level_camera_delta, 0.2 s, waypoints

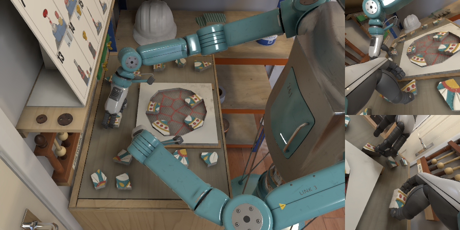R -191 791 605, -18 98 7, -38 -1 -92, 53, tips 15 11 124, 21 76 125, 4 81 125. L -64 779 479, 17 98 9, 50 0 -87, 51, tips 15 -14 124, 21 -80 125, 4 -80 126. Base. Camera 842, 1 79 62, 100 -1 0

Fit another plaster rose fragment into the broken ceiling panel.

R517482502500492500485t501508499i499494499m500497500 L498501497500500500499t500500500i500500500m500500500 B500500500
